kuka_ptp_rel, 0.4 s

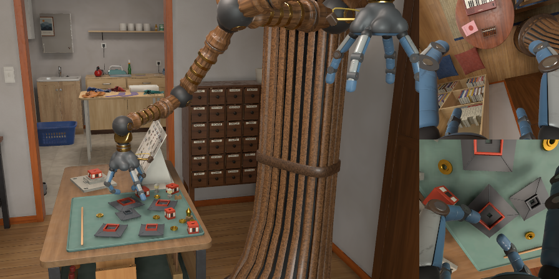R joints 86 37 -103 94 37 -85 22, 537 -404 69, 0 0 -100, 99 -11 0, 52, tips 0 -36 166, 144 0 160, 0 35 165, -146 0 157. L joints -15 88 74 118 -96 -105 -13, 472 564 607, 0 0 -100, 0 -100 0, 195, tips 0 110 179, 110 0 179, 0 -110 179, -110 0 179. Torso joints 600. Base. Camera 1467 983 721, -69 -67 -25, -70 72 1

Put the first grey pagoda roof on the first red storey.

R: PTP_REL {A1 -0.45, A2 -1.58, A3 -0.87, A4 -4.34, A5 -1.93, A6 4.16, A7 -1.10}
R: GRIP(52.3)
